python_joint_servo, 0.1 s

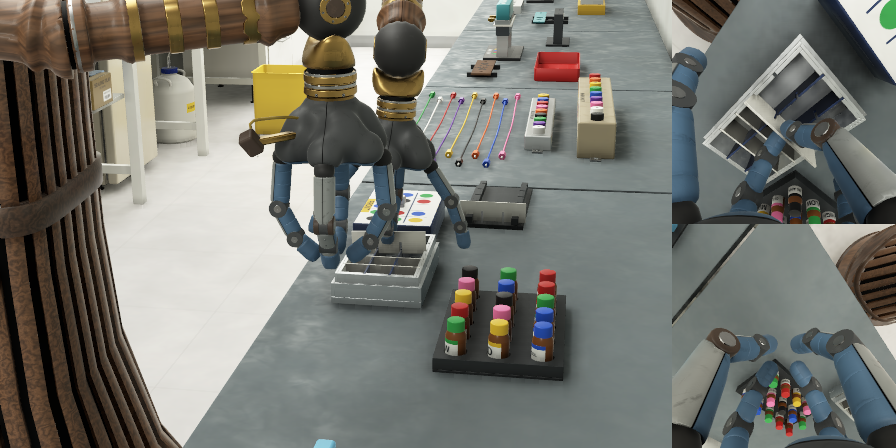R joints 96 49 -104 112 47 -94 -71, 488 -470 193, 0 0 -100, 0 100 0, 29, tips 0 -24 179, 24 0 179, 0 24 178, -24 0 178. L joints 16 64 -119 89 65 -62 -9, 511 -59 76, -6 -4 -100, 6 100 -5, 0, tips 0 7 178, 116 0 177, 0 -8 178, -116 0 177. Torso joints 666. Camera 676 -1697 625, -14 94 -31, 99 14 -2
right.servo_j([1.684, 0.859, -1.815, 1.959, 0.828, -1.647, -1.235])
right.gripper.move(0.029)
right.move_thumb(0.000, -0.024, 0.179)
right.move_index(0.024, 0.000, 0.179)
right.move_middle(0.000, 0.024, 0.178)
right.move_ring(-0.024, 0.000, 0.178)
left.servo_j([0.283, 1.110, -2.070, 1.556, 1.130, -1.081, -0.151])
left.gripper.move(0.000)
left.move_thumb(0.000, 0.007, 0.178)
left.move_index(0.116, 0.000, 0.177)
left.move_middle(0.000, -0.008, 0.178)
left.move_ring(-0.116, 0.000, 0.177)
torso.move(0.666)

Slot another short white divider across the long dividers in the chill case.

right.move_middle(0.000, 0.024, 0.179)
right.move_ring(-0.024, 0.000, 0.179)
left.servo_j([0.274, 1.095, -2.060, 1.509, 1.174, -1.078, -0.204])
left.move_thumb(0.000, -0.014, 0.163)
left.move_index(0.117, 0.000, 0.177)
left.move_middle(0.000, 0.022, 0.154)
left.move_ring(-0.117, 0.000, 0.176)
